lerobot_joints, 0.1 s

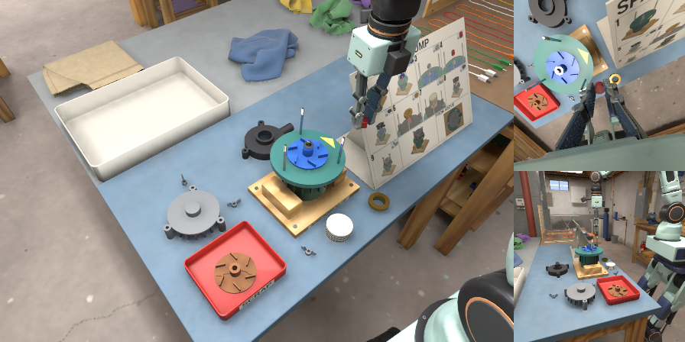R joints 14 14 -7 110 2 56 -17, 435 -151 251, 1 0 -100, -10 -100 0, 19. Torso joints 397. Base. Camera 65 292 724, 57 -30 -76, -50 -87 -3
{"j1.pos": 13.9, "j2.pos": 13.7, "j3.pos": -7.4, "j4.pos": 109.6, "j5.pos": 2.0, "j6.pos": 56.3, "j7.pos": -16.7, "grip.pos": 14, "t1.pos": 397.5, "forward.pos": 0.0, "left.pos": 0.0, "turn_left.pos": 0.0}

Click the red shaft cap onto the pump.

{"j1.pos": 9.1, "j2.pos": 15.4, "j3.pos": -5.9, "j4.pos": 106.7, "j5.pos": 2.0, "j6.pos": 57.6, "j7.pos": -7.4, "grip.pos": 0, "t1.pos": 397.4, "forward.pos": 0.0, "left.pos": 0.0, "turn_left.pos": 0.0}
